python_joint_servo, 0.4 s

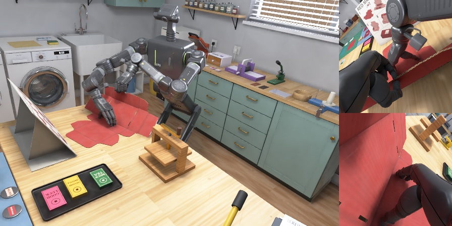R joints 73 16 -67 54 97 -69 -62, 590 -35 795, 1 4 -100, 2 100 4, 96, tips 15 -14 122, 21 106 124, 5 106 125, -13 107 122, -28 104 102. L joints 74 11 -68 109 30 -107 74, 478 -35 924, 9 0 -100, -100 3 -9, 0, tips 17 -32 108, 20 -46 106, 6 -45 63, -10 -43 56, -22 -42 50. Torso joints 231. Base. Camera 1498 888 1522, -77 -44 -46, -53 84 10
right.servo_j([1.283, 0.283, -1.162, 0.941, 1.687, -1.204, -1.082])
right.gripper.move(0.096)
right.move_thumb(0.015, -0.014, 0.122)
right.move_index(0.021, 0.106, 0.124)
right.move_middle(0.005, 0.106, 0.125)
right.move_ring(-0.013, 0.107, 0.122)
right.move_little(-0.028, 0.104, 0.102)
left.servo_j([1.297, 0.184, -1.184, 1.908, 0.522, -1.863, 1.289])
left.gripper.move(0.000)
left.move_thumb(0.017, -0.032, 0.108)
left.move_index(0.020, -0.046, 0.106)
left.move_middle(0.006, -0.045, 0.063)
left.move_ring(-0.010, -0.043, 0.056)
left.move_little(-0.022, -0.042, 0.050)
torso.move(0.231)
base.move(0.000, 0.000, 0.000)

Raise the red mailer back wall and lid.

right.servo_j([1.275, 0.273, -1.172, 0.920, 1.680, -1.202, -1.089])
right.move_thumb(0.014, -0.009, 0.124)
right.move_middle(0.003, 0.108, 0.126)
left.servo_j([1.310, 0.226, -1.380, 2.056, 0.427, -1.864, 1.492])
left.move_thumb(0.015, -0.038, 0.102)
left.move_index(0.023, -0.035, 0.097)
left.move_ring(-0.011, -0.043, 0.056)
